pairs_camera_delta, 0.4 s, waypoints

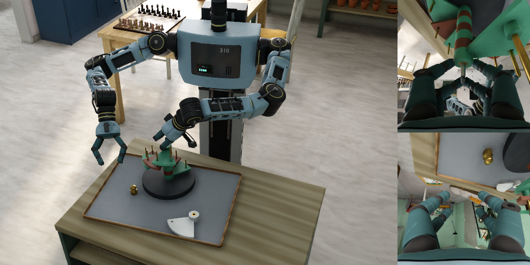R -303 95 1452, 12 98 -15, 99 -10 11, 48, tips 19 -32 131, 19 33 131, -19 32 131, -19 -32 131. L -124 28 1475, -46 43 78, -61 49 -63, 26, tips 18 20 130, 19 -22 131, -19 -5 125, -19 5 125. Base. Camera 1889, -1 -81 -59

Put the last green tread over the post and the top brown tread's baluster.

R: position x=+0 y=+0 z=+0 grip=-1 index index_x=+0 index_y=+0 index_z=+0 middle middle_x=+0 middle_y=+0 middle_z=+0 ring ring_x=+0 ring_y=+0 ring_z=+0 | L: position x=+0 y=+1 z=+0 rotation rx=-0.1 ry=+0.0 rz=+0.0 grip=-9 thumb thumb_x=+0 thumb_y=+1 thumb_z=+0 index index_x=+0 index_y=-1 index_z=+0 middle middle_x=+0 middle_y=-1 middle_z=+0 ring ring_x=+0 ring_y=+1 ring_z=+0 | base forward=+0 left=+0 turn_left=+0.0
